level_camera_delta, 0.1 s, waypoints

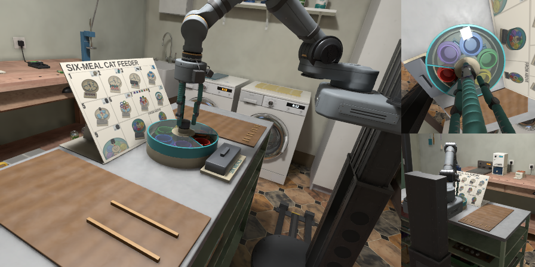R -18 284 779, 0 100 0, -100 0 6, 47. Base. Camera 409, 5 39 92, 99 -13 0

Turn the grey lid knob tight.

R500501500500422500500 B500500500
